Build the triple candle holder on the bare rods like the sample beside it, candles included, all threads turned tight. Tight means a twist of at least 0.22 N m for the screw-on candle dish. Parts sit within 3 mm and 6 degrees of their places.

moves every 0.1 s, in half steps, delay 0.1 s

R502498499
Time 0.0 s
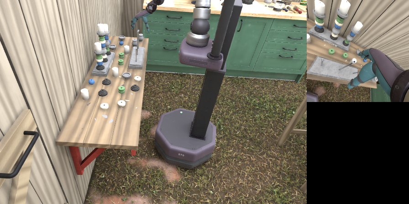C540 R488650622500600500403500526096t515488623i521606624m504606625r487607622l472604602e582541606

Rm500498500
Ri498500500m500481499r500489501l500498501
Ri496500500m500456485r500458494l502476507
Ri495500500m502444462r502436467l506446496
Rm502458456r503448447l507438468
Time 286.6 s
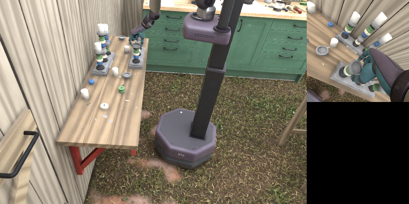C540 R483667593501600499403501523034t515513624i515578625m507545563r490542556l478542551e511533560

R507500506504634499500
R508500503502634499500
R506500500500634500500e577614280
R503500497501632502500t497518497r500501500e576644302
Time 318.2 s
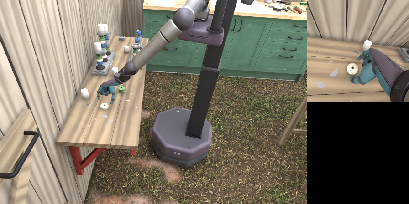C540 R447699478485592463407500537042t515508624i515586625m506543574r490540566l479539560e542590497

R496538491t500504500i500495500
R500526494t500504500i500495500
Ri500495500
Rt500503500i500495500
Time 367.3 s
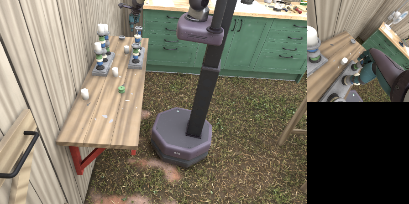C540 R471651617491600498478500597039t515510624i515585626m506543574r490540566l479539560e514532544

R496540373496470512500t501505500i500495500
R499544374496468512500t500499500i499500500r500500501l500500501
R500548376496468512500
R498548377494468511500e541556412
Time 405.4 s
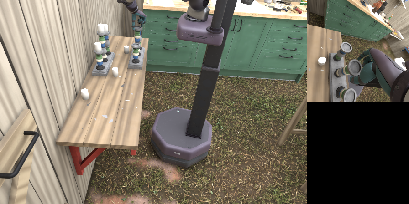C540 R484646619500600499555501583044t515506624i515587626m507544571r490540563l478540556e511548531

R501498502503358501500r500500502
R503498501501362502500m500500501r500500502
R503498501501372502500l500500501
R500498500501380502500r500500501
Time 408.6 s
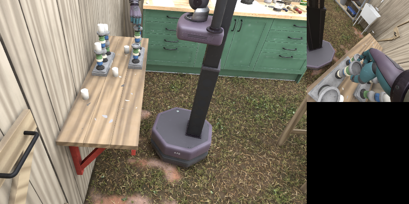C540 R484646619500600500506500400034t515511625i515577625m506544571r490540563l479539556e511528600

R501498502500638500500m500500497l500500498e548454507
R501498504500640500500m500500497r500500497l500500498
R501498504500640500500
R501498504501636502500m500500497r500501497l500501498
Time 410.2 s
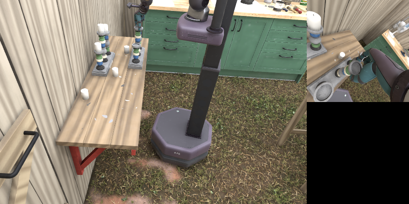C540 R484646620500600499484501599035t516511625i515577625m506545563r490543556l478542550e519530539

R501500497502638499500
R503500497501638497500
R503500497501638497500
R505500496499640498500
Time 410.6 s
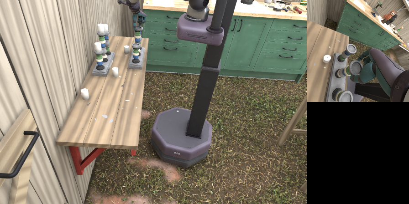C540 R484646620499600500554501584035t516512625i516578625m506545563r490543556l478542550e513546530

R505500496499636498500
R505500496499620498500
R505498496497596497500t498512498i501487498
R505498496497560499500t499504500i500497500
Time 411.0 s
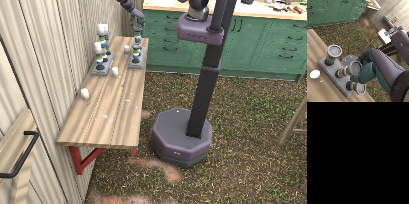C540 R484646620499600501599500516035t517511625i516577625m506545563r490543556l478542550e499557543

R503498497497522499500t500499500i500502500
R504498499499478498500t500498500i500504500
R503498501500440500500t499497500i500507500m500500501e524492457
R501498502500402500500t498497500i499508500m500499505r500499502l500499501
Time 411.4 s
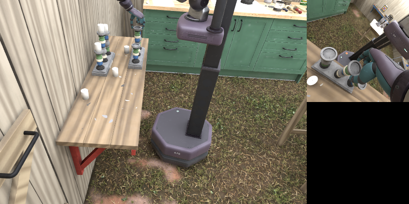C540 R484646619500600500599500512040t518508625i516580625m506545563r490543556l478542550e498557545

R501498502500378500500i499505500m500500506r500498506l500498505
R501498502500364500500t498500500m500500506r500498504l500498504
R501500504502360499500t499501500m500500506r500498507l501499506
R500498504502358499500t499502500m500499505
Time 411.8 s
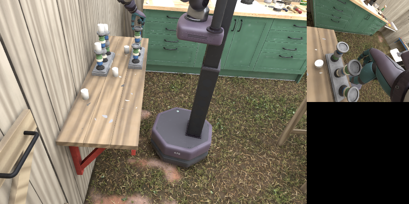C540 R484646619500600499560501580044t515506625i515586625m506544571r490541561l478539555e510549531

R500498504503358501500r500500504l501500504
R501498502501358502500r500500502
R503500501501362502500
R501498502503370501500r500500501
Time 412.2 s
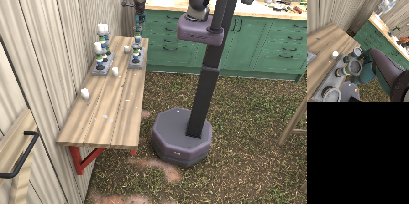C540 R484647619501600499481501598043t515507625i515586625m506543574r490540565l479539559e519530540

R500498500501378502500
R497496499501382502500e525420689
R497494497500384504500
R497494497500386504500
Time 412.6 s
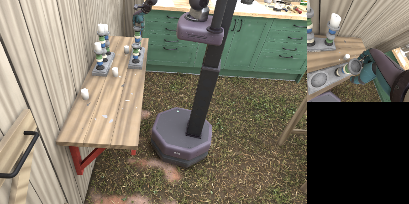C540 R484647620502600500427501569043t515507625i515586625m506543574r490540566l479539559e521518563

R499496498497388503500e532480652
R500496500499390503500
R500498500498388501500e509508597
R502498499498384501500e490520570
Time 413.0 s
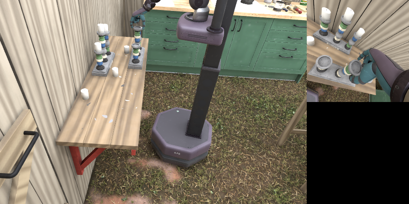C540 R483646619500600501400500510043t515507625i515586625m506543574r490540566l479539559e526513589

R504500500497378499500
R507500502497372499500
R509500501499366498500
R510500503499362498500
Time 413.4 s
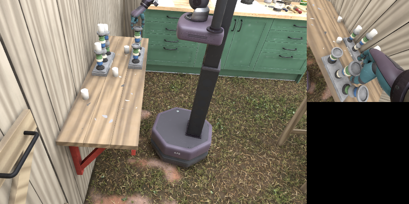C540 R483646619499600500426500433043t515507625i515586625m506543574r490540566l479539559e522519600

R508500503499360498500e440554506
R505502502499360498500
R503500503499366498500
R503500501499382498500
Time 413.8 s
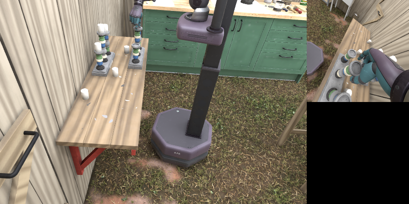C540 R484646619499600500499500400043t515507625i515586625m506543574r490540566l479539559e512527600

R503500503499408498500t500503500i500495500
R503500501500446500500
R503502501500476500500t500503500i500495500
Rt500503500i500495500
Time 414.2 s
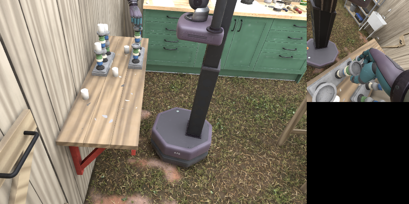C540 R484646619500600500539500408038t515509625i515582625m506543574r490540566l479539559e509530598

Rt500503500i500495500
Rt500498500i500495500
Rt500503500
Rt501510499i501490499m500500498r500500498l500500498
R501498502500508500500t501517498i502484497m500500497r500500497
R501498502500532500500t501517498i502483497m500500497l501500497
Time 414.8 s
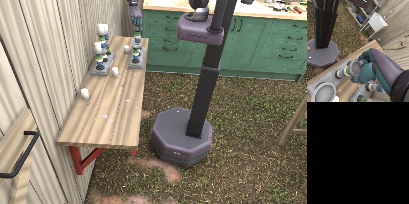C540 R484647619500600500540500408035t515511625i515578626m506543573r490540565l479539558e508531598

R502498499500562500500t501518498i502481497m500500497r500500497
R503498501500596500500m500500497r500500497l501501498
R501498502500620500500m500500497l500500498
R501498502500636500500t502518498i501481496m500500497r500500497l500500498
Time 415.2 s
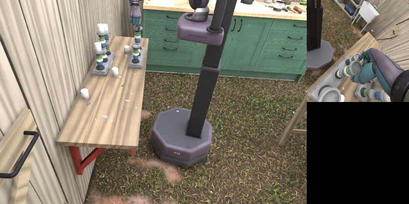C540 R484647619500600500502500400034t514512624i516577626m506543569r490540561l479540555e512527600

R501498502503640501500
R501498504503640501500i501481496m500500497r500501497l500501498
R503498503501640502500
R504498505500636500500m500500497l500501498
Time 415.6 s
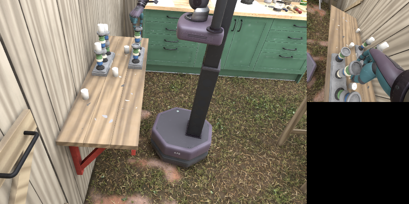C540 R483647618500600500435500424034t515512624i516577625m506543566r490540559l479540554e518521599

R504498505500632500500m500501498r499501498
R506500504502624499500e517474433
R508500503502620499500e501486408
R510500503502618499500
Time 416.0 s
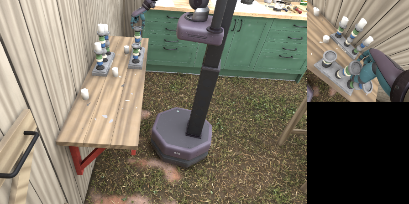C540 R483647619500600500400500501034t516512625i516578625m506544563r490542556l478541552e524514588

R510498503502618499500m500501499r500502499l500501499e482510363
R510500503501618497500e477526340
R510500503501620497500
R509500501502624499500
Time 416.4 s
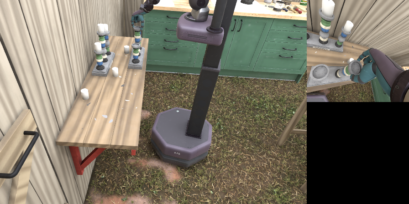C540 R483647620500600500424500566034t517512625i516578625m506545562r490543556l478542551e521517564

R508500499502630499500t498517498
R505500496500636500500e478630320
R501500497500638500500
R501500497502640499500
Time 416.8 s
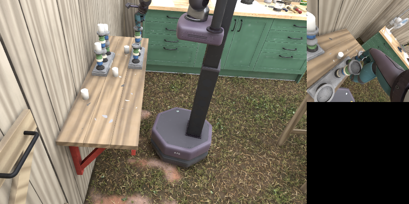C540 R484647620500600499493501600034t518512625i516578625m506545562r490543556l478542551e517536534

R503500497501640497500
R506498498501640497500
R506498498499638498500
R506498498499636498500
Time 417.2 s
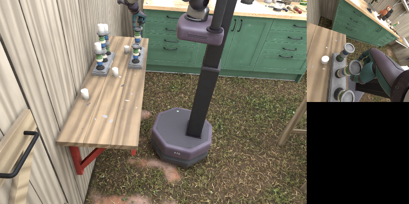C540 R484647620499600501569500572034t517512625i516577625m506545562r490543556l478542551e507554532

R506498498497618499500
R504498499497596499500t499513499i501486498
R504498499497560499500t499505500i500495500
R504496499498522501500t500499500i500501500
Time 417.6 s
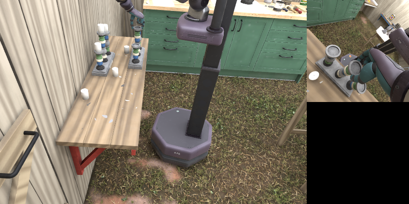C540 R484647619500600501599500513035t516511625i516577625m506545562r490543556l478542551e498559544

R504498500498464501500t501497500i500504500
R503498501500412500500t501496500i500506500
R503498501500378500500t500495500i500508500m500499505r500498504l500498504
R503498501500364500500t499496500m500499506l500499503
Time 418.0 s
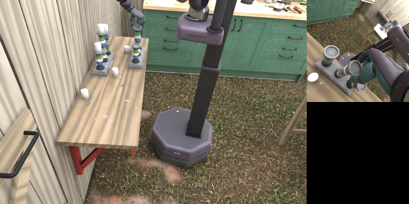C540 R484647619500600500594500535041t517507625i516582626m506545562r490543556l478542551e503555537

R503498501500360500500t499500500m500500506r500498507l501498506
R501498504502358499500m500500506r500500504
R501498502502358499500i499500500m500500505r500500502l500500503
R501498502502358499500m500499505r500500502l500500502
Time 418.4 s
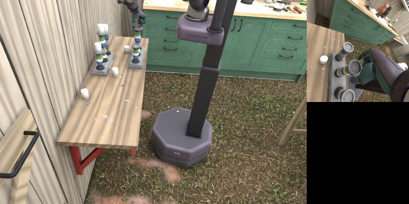C540 R484647619500600499538501592044t516506625i516587625m506544571r490541562l479540557e515543531

R503500501500358500500r500500502l500500502
R503500503501360502500
R503498501501366502500r500500502
R499494498501376504500e528412697
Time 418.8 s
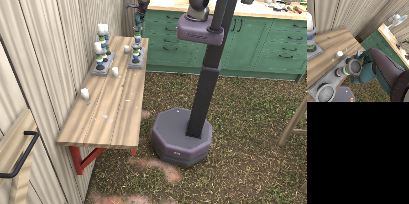C540 R484647620502600499458501591044t516507625i515587625m506544574r490541564l478540559e519522554

R499494496500382504500r500499501l501499501
R498494494500386504500r500499501e533462670
R500494496497388503500
R501496497499390503500e527494622
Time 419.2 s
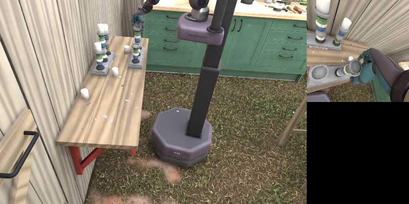C540 R484647619501600501410501543044t516507625i515587625m506544574r490540566l479539560e524513583

R502496499499392503500
R504498499498388501500
R504498499497376499500e481526563
R508500499497366499500
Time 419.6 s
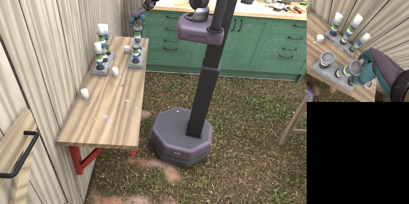C540 R483646619500600501402500479044t516507625i515587625m506544574r490540566l479539560e526515598

R508502499497360499500
R510502498499360498500
R509500501499360498500
R509498501499360498500
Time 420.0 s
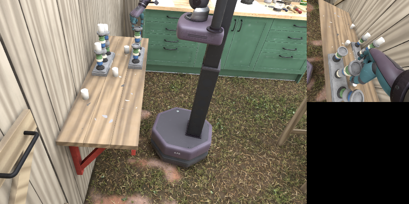C540 R483646619499600501440500420044t516507625i515587625m506544574r490540566l479539560e520520602

R507498502499360498500
R504500500499380498500t499503500i500495500
R503500501499422498500
R502502499
